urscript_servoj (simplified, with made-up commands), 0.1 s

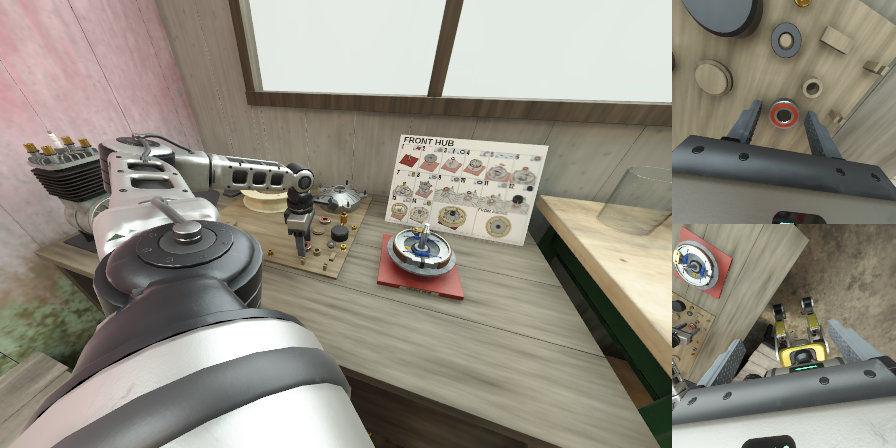R joints 163 -9 -133 53 -7 109 -135, 341 25 488, 0 0 -100, 0 -100 0, 110. L joints 77 105 -96 99 90 -72 -44, 264 565 24, 0 1 -100, -62 -79 0, 58. Torso joints 358. Base. Head 60 35. Camera 85 76 449, 42 71 -57, 86 -51 0
right: servoj([2.8368, -0.1534, -2.3164, 0.9239, -0.1285, 1.8958, -2.3537])
right: rq_move(0)
left: servoj([1.3518, 1.8266, -1.6688, 1.7252, 1.5719, -1.2588, -0.7711])
left: rq_move(120)
set_torso([0.358])
set_base([0.000, 0.000, 0.0000])
set_head([1.0400, 0.6022])

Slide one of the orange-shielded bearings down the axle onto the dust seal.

set_head([1.0381, 0.6014])
